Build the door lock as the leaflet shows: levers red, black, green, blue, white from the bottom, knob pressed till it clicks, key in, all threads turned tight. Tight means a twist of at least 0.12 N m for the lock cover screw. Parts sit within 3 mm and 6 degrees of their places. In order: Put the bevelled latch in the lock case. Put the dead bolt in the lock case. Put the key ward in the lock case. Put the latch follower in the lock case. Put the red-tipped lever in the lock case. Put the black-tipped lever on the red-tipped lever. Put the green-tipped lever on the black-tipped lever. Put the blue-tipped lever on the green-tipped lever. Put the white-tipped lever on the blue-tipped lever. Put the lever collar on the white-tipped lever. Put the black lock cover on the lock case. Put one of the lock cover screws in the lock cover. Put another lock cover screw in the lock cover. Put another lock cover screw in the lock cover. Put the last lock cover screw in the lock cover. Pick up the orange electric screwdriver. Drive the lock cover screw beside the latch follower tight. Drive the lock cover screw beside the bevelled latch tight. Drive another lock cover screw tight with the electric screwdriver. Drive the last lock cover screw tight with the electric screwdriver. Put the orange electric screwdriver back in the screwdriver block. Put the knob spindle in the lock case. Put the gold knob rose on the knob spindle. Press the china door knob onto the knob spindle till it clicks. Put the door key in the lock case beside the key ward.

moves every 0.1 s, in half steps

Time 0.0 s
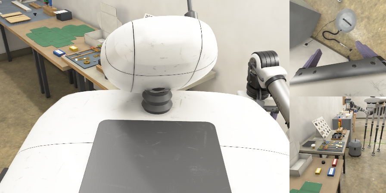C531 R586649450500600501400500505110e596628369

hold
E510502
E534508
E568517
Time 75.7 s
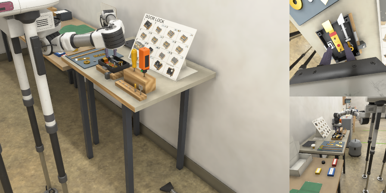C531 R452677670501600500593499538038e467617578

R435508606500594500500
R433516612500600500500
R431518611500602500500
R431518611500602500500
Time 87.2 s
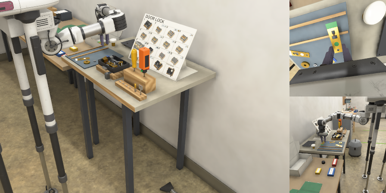C531 R437686733501600501577499564027e466623650

R536466376499502502500e542482381
R535476370
R537478369
R537476369
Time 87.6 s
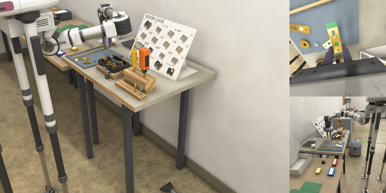C531 R444681710500600501578500563027e473619624

R537476369
R538476370
R538478370499502502500
R537480369
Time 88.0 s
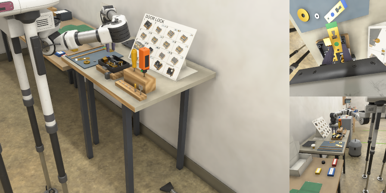C531 R452676680500600501578500562027e472616595

R536488373
R528514400
R520538432
R511542466e489528466
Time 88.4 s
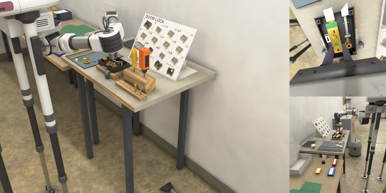C531 R458679661500600500578500562027e465619572

R504530488e498524486
R500516497e501512498
R500506500
hold
hold
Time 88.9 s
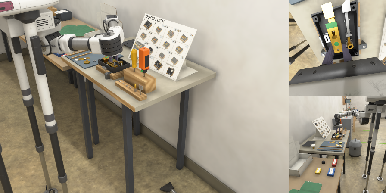C531 R458682660500600500578500562027e465622570

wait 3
R500504500
R498510499
R498516499
R500520500
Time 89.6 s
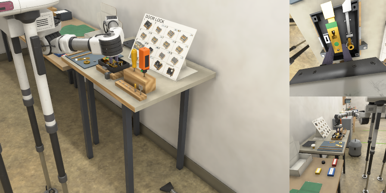C531 R458684660500600500578500562027e465623570

R500522500
R499522502
R499516502
R500510500
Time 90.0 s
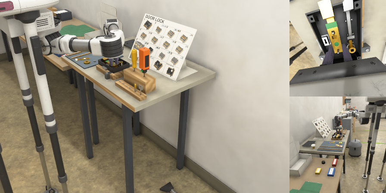C531 R458689660500600500578500562027e466625570

R500504500
hold
hold
R500500500500500500510
R500500500500500500506
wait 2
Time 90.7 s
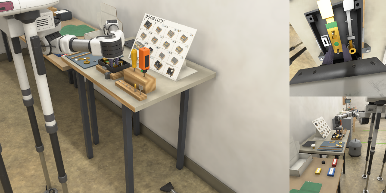C531 R458689660500600500578500562031e466625570

hold
hold
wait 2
R500486500
R498468503500504500505
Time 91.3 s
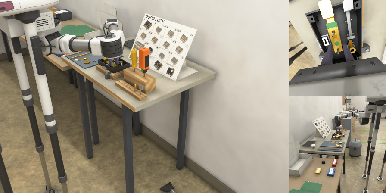C531 R458687660500600500578500562033e465625570

R490450515500516500500
R480444535500532500500
R464464566498554499500
R450492590498574499500
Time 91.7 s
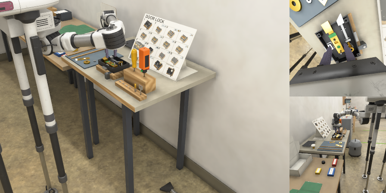C531 R452679670500600500593500537038e468618578

R440508606500586500500
R438512606500590500500
R441518601501590498500
R450528590501584498500
